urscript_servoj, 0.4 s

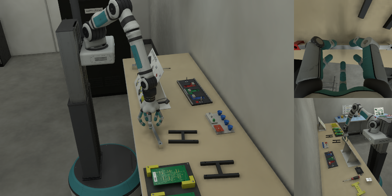R joints 56 54 103 0 24 79, 341 -421 60, 0 0 -100, -71 -70 0, 64, tips 0 -40 146, 38 -12 146, 24 33 146, -24 32 146, -38 -13 146. Torso joints 871. Base. Camera 228 -1739 977, 6 87 -50, 99 -10 -5
servoj([0.9828, 0.9338, 1.7906, 0.0013, 0.4203, 1.3796])
rq_move(151)
set_thumb([0.000, -0.040, 0.146])
set_index([0.038, -0.012, 0.146])
set_middle([0.024, 0.033, 0.146])
set_ring([-0.024, 0.032, 0.146])
set_little([-0.038, -0.013, 0.146])
set_torso([0.871])
set_base([0.000, 0.000, 0.0000])

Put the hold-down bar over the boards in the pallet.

servoj([0.9828, 0.9893, 1.7658, 0.0032, 0.3822, 1.3778])
rq_move(172)
set_thumb([0.000, -0.036, 0.146])
set_index([0.034, -0.011, 0.145])
set_middle([0.021, 0.029, 0.145])
set_ring([-0.020, 0.028, 0.145])
set_little([-0.034, -0.011, 0.146])
